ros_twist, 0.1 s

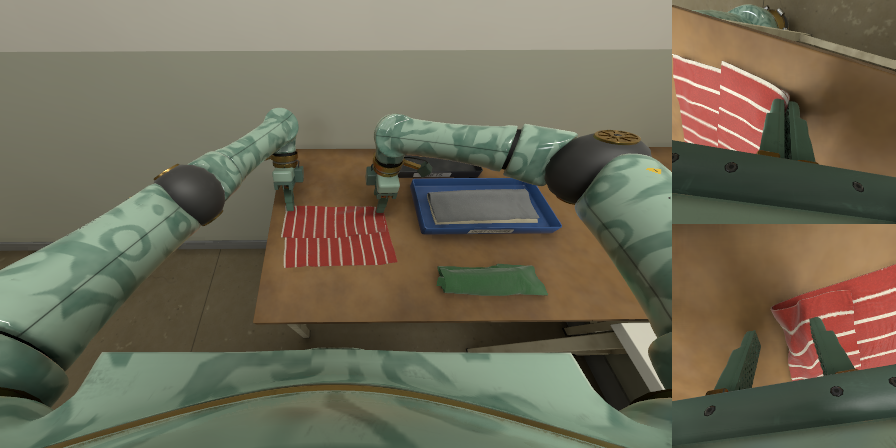R 528 -120 51, 0 -2 -100, -100 -1 0, 51. L 530 133 21, -44 0 -90, 90 1 -44, 2. Base. Head 0 58. Camera 140 0 546, 53 0 -85, 0 -100 0

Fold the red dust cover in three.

right_twist: {linear: {x: -0.007, y: 0.000, z: -0.008}, angular: {x: 0.00, y: 0.00, z: 0.00}}
right_gripper: {position: 0.048}
left_twist: {linear: {x: 0.000, y: 0.000, z: 0.000}, angular: {x: 0.00, y: 0.00, z: 0.00}}
left_gripper: {position: 0.003}
cmd_vel: {linear: {x: 0.000, y: 0.000}, angular: {z: 0.00}}
head: {pan: 0.00, tilt: 0.00}
